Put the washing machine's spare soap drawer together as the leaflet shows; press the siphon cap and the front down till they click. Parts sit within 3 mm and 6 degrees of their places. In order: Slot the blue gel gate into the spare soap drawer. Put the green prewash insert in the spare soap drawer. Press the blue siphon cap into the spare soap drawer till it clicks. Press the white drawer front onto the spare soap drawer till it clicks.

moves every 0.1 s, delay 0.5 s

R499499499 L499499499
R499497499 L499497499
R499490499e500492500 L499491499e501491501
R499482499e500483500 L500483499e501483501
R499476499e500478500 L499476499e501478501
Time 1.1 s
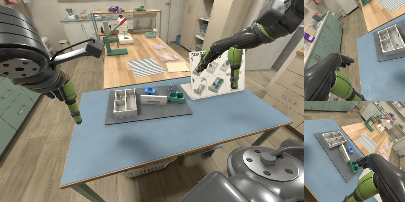C540 R548550333500600500444500583096t515488623i521606624m504606625r487607622l472604602e617535277 L445563315500600499555499416096t515512623i521394624m504394625r487393622l472396602e395525251

R499472499e499477502 L499473499e501476500
R499475499e500478501 L499476499e501477500
R499477499e500479500 L500477499e501478501
R499479499e500479499 L500479499e501479501
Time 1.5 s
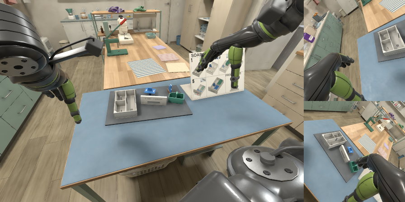C540 R548549333500600500445500583096t515488623i521606624m504606625r487607622l472604602e617536277 L445562315500600499555499416096t515512623i521394624m504394625r487393622l472396602e395526251

R499479499e500480500 L499479499e501480501
R499480499e500481500 L499481499e500481501
R499485499e501483498 L499486499e499483501
Re501490497 L499493499e499490501
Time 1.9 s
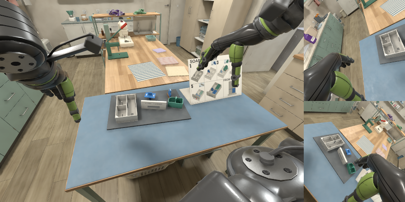C540 R548548333500600500445500583096t515488623i521606624m504606625r487607622l472604602e617536277 L445561315500600499555499416096t515512623i521394624m504394625r487393622l472396602e395525250

R500498498
hold
hold
hold
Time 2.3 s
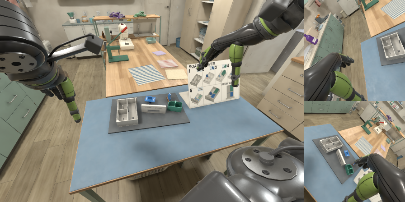C540 R548548333500600500445500583096t515488623i521606624m504606625r487607622l472604602e617535277 L445561315500600499555499416096t515512623i521394624m504394625r487393622l472396602e395524250

B500500501
B500500508
B501500522
B502499537
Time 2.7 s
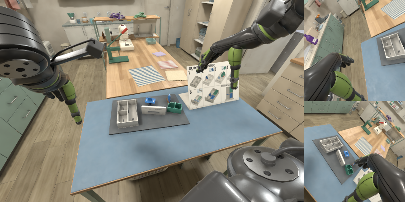C540 R548550333500600500444500583096t515488623i521606624m504606625r487607622l472604602e617535276 L445563315500600499555499416096t515512623i521394624m504394625r487393622l472396602e395525251

B503499550
B503499560
B504499567
B504499570
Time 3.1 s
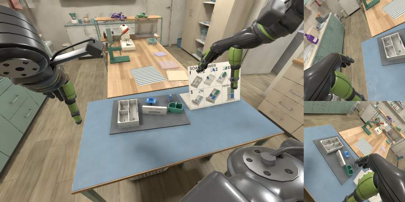C540 R548550333500600500444500583096t515488623i521606624m504606625r487607622l472604602e618535275 L445563315500600499555499416096t515512623i521394624m504394625r487393622l472396602e395525251

B504499570
L500499498 B503499566
B503499557
B503499546
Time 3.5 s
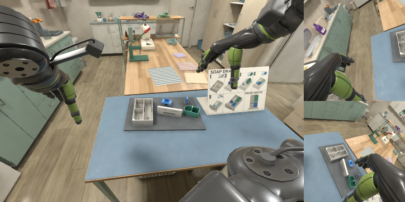C540 R548550333500600500444500583096t515488623i521606624m504606625r487607622l472604602e619535273 L445563315500600499555499416096t515512623i521394624m504394625r487393622l472396602e395525253

B502500533
B501500518
hold
hold
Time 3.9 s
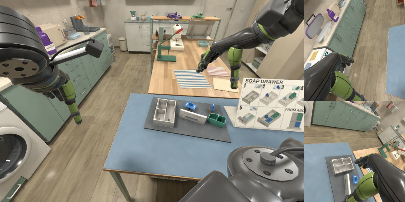C540 R548550333501600500444501583096t515488623i521606624m504606625r487607622l472604602e619535273 L445563315500600499555499416096t515512623i521394624m504394625r487393622l472396602e396525252

hold
hold
hold
hold
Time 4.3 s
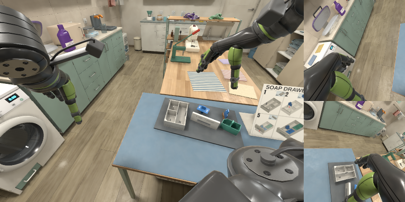C540 R548550333501600500444501583096t515488623i521606624m504606625r487607622l472604602e618535276 L445563315500600499555499416096t515512623i521394624m504394625r487393622l472396602e395525251

R505505503500506500500t500511501i500489501m500488500r500488500l500491504
R512512508500512500500
R520520513500520500500t500514501i500487500m500488500r500489500l500493503
R526527518501526500500t500512500i500489500m500488500r500489500l501493503
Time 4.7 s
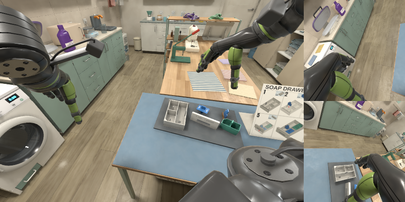C540 R548550333500600500445500583096t515488623i521606624m504606625r487607622l472604602e617535276 L445563315500600499555499416096t515512623i521394624m504394625r487393622l472396602e395525251

R528530521501529500500t500512500i500488500m500488500r500488500l501482503
R529531521500530500500t500512500i500488500m500488500r500488500l500481502
R528530521500529499500t500511500i500488500m500488500r500488500
R528530521501529499500t500510500i500488500m500488500r500488500l500490500
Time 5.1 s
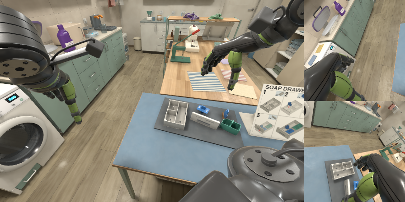C540 R551554336500600499455501589082t515498624i521595625m504596625r488596622l472596606e618535273 L445563315500600499555499416096t515512623i521394624m504394625r487393622l472396602e395525251

R529531522501530499500t500509500i500489500m500488500r500488500l500494500
R529531522501530499500t500509500i500495500m500495500r500495500
R529531522501530500500t500503500i500497500m500496500r500496500
R529531521501530500500t500504500l500499500
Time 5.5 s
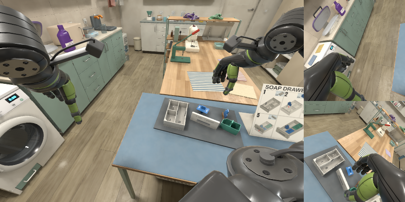C540 R564567346500600499497501600053t515513625i521580625m504581625r488582622l472577609e617531267 L445563315500600499555499416096t515512623i521394624m504394625r487393622l472396602e395525251

R528531521501530499500t500504499i500496499m500497499
R528531521500530499500t500501500i500499500m500499500
R529532521500530499500t500501500
R529532521500530499500t500499500
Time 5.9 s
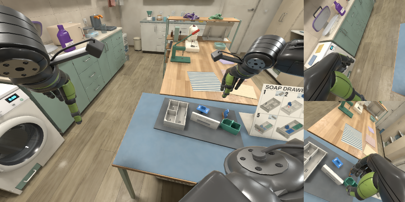C540 R577581355500600499540501592030t515524625i521569625m504569626r488570622l472570609e615527271 L445563315500600499555499416096t515512623i521394624m504394625r487393622l472396602e395525251

R528531521501530500500
R528530521501530500500
R529531521500529499500
R529531521500529499500
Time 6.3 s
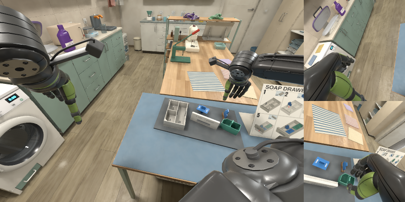C540 R589595365499600499576501565025t515527624i521566625m504567625r488568622l472570609e614530284 L445563315500600499555499416096t515512623i521394624m504394625r487393622l472396602e395525250

R528532521500530500500
R527532519500529500500
R523533516500525499500
R518533512500520499500
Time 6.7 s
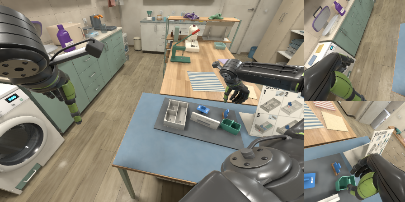C540 R602609375499600500597501526026t515526624i521567625m504567625r488568622l472570609e611541299 L445563315500600499555499416096t515512623i521394624m504394625r487393622l472396602e395525250

R510526506501512499500
R504516501501505499500
R501506499
hold
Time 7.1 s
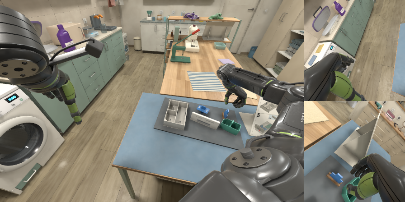C540 R613621383499600500599501487026t515526624i521567625m504567625r488568622l472570609e604560312 L445563314500600499555499416096t515512623i521394624m504394625r487393622l472396602e395525250

hold
hold
R499499499
hold
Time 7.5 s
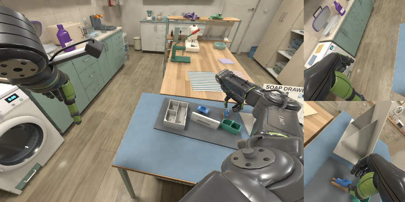C540 R619633387500600500595500468026t515526624i521567625m504567625r488568622l472570609e596571319 L445563314500600499555499416096t515512623i521394624m504394625r487393622l472396602e395525250

R499498497
hold
hold
R499498498
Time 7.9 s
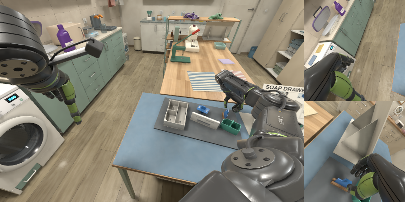C540 R619634387501600500595500468026t515526624i521567625m504567625r488568622l472570609e596571319 L445563314500600499555499416096t515512623i521394624m504394625r487393622l472396602e395525250

hold
R500498498
R501501498t500502500i500499500m500499500r500496500l500496500
R501506498500498501500t500506499i500496499m500498499
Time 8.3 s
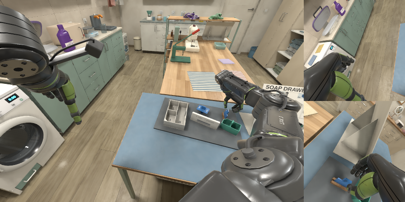C540 R619634387500600500595500468026t515526624i521567625m504567625r488568622l472570609e596571319 L445563314500600499555499416096t515512623i521394624m504394625r487393622l472396602e395525250

R500510498500497501500t500502500i500499500m500499500
R500512498500498500500t500506499i500496499m500498499
R500512498t500500501i500500501m500499500
R500510498t501506499i500497500m500498500
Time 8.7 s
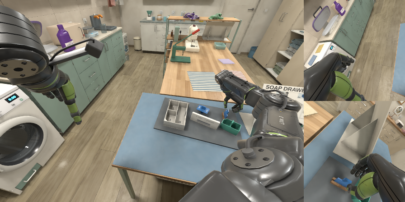C540 R619633387500600500595500468026t515526624i521567625m504567625r488568622l472570609e596571319 L445563314500600499555499416096t515512623i521394624m504394625r487393622l472396602e395525250

R500506498t500499500i500501500m500500501
Rt500499500i500499500m500499500
Ri500501500m500499500
Rt500502501i500496500m500495500r500495500l500495500
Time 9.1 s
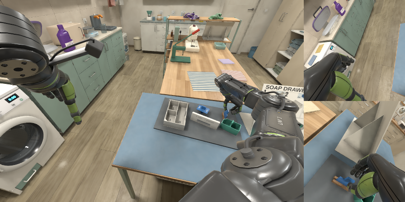C540 R619638387500600500596500471020t515530624i521564625m504565625r488564622l472566609e596573319 L445563314500600499555499416096t515512623i521394624m504394625r487393622l472396602e395525250

Ri500495500
Rt500504500m500495500r500494500l501495500
R499498499t500505500i500495500m500495500r500494500l501495500
Rt500505500i500495500m500495500r500494500l500495500
Rt500504500i500495500m500495500r500494500l500495500
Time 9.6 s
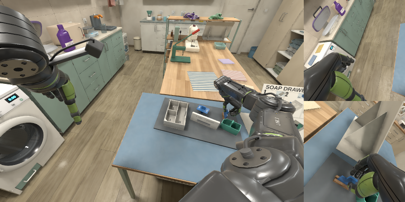C540 R619642387500600500596500471017t515531624i521563625m504564625r488564622l472566609e595574319 L445563314500600499555499416096t515512623i521394624m504394625r487393622l472396602e395525250

Rt500501500i500494500m500494500l500495500
Rt500505498i500498499m500499499r500496500l500496500
Rt501511496i500496498m500499498l500497500
Rt501517494i499495497m500499498
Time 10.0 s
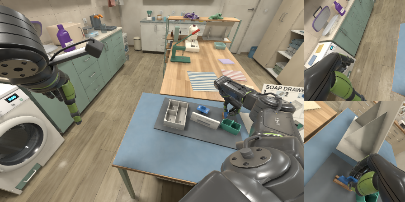C540 R619641387500600500596500471008t515535624i521558625m504558625r488557622l473560609e595574319 L445563314500600499555499416096t515512623i521394624m504394625r487393622l472396602e395525250

Ri499493497m500497498
Ri499492497m500495498
Rt501512496
Ri500491497
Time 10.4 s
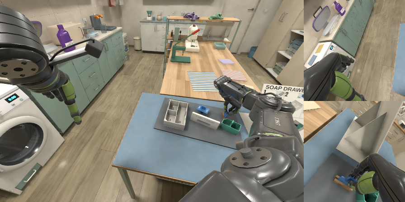C540 R619641387500600500596500471003t515535625i521554626m504554626r487552622l472554609e595574319 L445563314500600499555499416096t515512623i521394624m504394625r487393622l472396602e395525250

hold
R500496498
R500486498
R498474498500498500500
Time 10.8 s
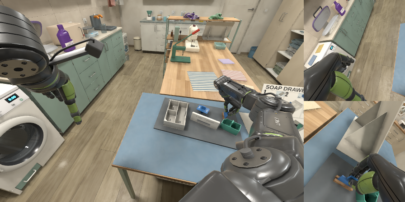C540 R619641387500600500596500471001t515539624i521555626m504556625r487549622l472552609e595574319 L445563314500600499555499416096t515512623i521394624m504394625r487393622l472396602e395525250

R490460499500493500500
R480454500500487500500
R466465501500479499500
R454482502500472499500
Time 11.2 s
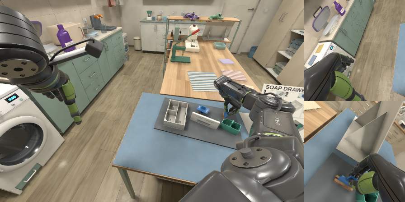C540 R619641387500600500596500471001t515539624i522555626m503555625r487549622l472552609e595574319 L445563314500600499555499416096t515512623i521394624m504394625r487393622l472396602e395525250

R449494502500469499500
R449497503500468499500
R449499502500468500500
R449499502501469500500
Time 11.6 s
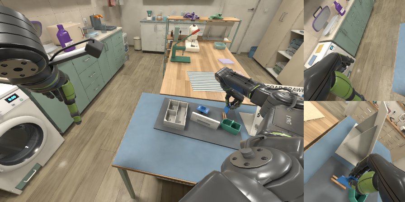C540 R616629387500600500597500478001t515539624i522555626m503555625r487549622l472552609e600566316 L445563314500600499555499416096t515512623i521394624m504394625r487393622l472396602e394525250

R449498502501468499500
R449498502501468499500
R449499502501468500500
R450500502501469500500e495502506
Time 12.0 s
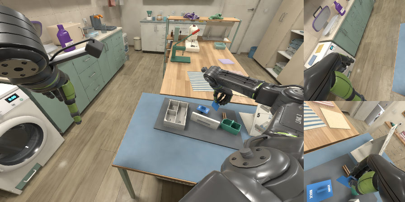C540 R594622389503600500597497526001t515539624i522555626m503555625r487549622l472552609e603563314 L445563314500600499555499416096t515512623i521394624m504394625r487393622l472396602e395525250

R453502502501471500500e495504505
R459505501501474500500
R473510499501483500500
R487511500501492501500
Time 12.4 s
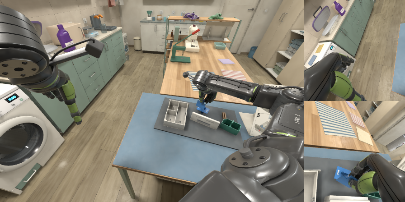C540 R572622390504600503573496568001t515539624i522555626m503555625r487549622l472552609e602564314 L445563314500600499555499416096t515512623i521394624m504394625r487393622l472396602e395525250

R496507499
hold
hold
Rt502513496i499491496m501495498
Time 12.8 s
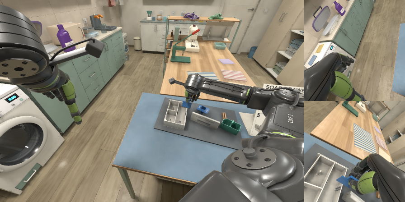C540 R551623391503600505537495593001t515539624i522555626m503555625r487549622l472552609e600566317 L445563314500600499555499416096t515512623i521394624m504394625r487393622l472396602e395525250

hold
hold
hold
R500498499
